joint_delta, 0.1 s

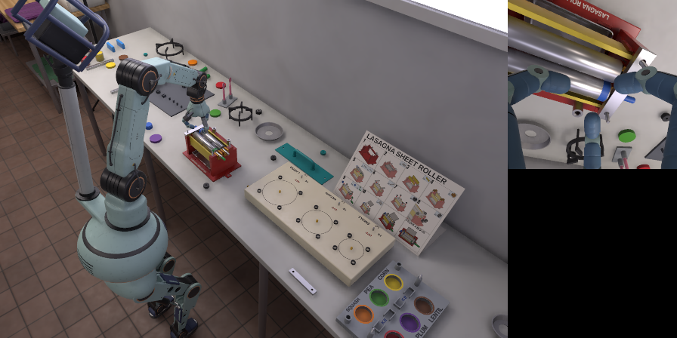R joints -16 11 106 -1 54 -61, 420 128 165, 1 3 -100, 22 98 3, 47, tips 0 -32 133, 27 16 133, -27 15 133. Torso joints 261. Base. Camera -414 -1021 1250, 52 51 -69, 70 -71 0

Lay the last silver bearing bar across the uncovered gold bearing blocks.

R562467542508493489501t500501500i500500500m500500500 B500500500
